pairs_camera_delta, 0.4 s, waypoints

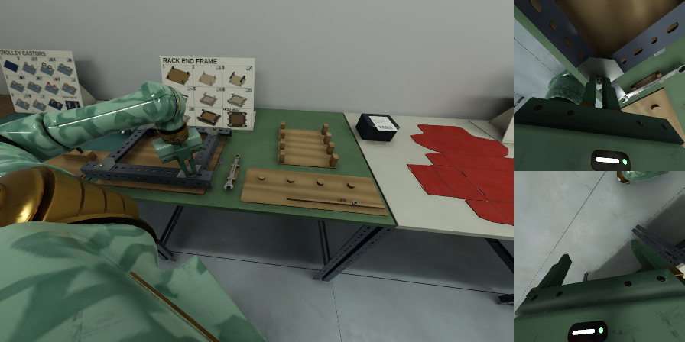R 487 329 16, 1 70 71, -74 -48 47, 110. L -203 -2 522, 1 70 72, 84 -39 37, 12. Base. Head 42 46. Camera 448, 0 -70 -72

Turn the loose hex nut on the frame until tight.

R: position x=+0 y=+0 z=+1 | L: position x=-1 y=+0 z=+2 rotation rx=+0.7 ry=+36.1 rz=+37.5 grip=-6 | base forward=+0 left=+0 turn_left=+0.0 | head pan=-0.2 tilt=+0.0
